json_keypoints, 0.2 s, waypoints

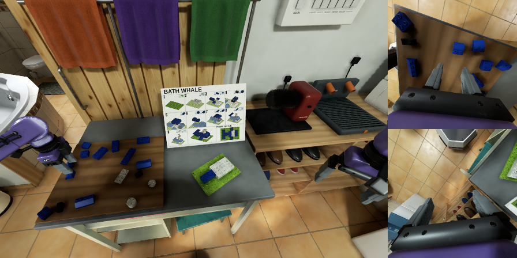R 350 -376 237, 0 0 -100, 50 86 0, 94. L 437 533 96, 0 -1 -100, 95 31 0, 44. Base. Camera 132 6 640, 71 5 -70, 7 -100 0
{"right": {"points": [350.5, -376.0, 357.2, 321.7, -425.3, 237.3, 378.9, -326.8, 237.1]}, "left": {"points": [437.3, 534.1, 215.7, 468.1, 543.4, 95.7, 406.9, 523.3, 95.8]}, "base": [0.0, 0.0, 0.000]}

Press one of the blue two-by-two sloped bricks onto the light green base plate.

{"right": {"points": [350.7, -376.0, 357.1, 321.8, -425.4, 237.2, 379.0, -326.8, 237.0]}, "left": {"points": [433.7, 575.4, 180.8, 464.2, 586.0, 60.9, 403.2, 565.5, 60.8]}, "base": [0.0, 0.0, -0.001]}
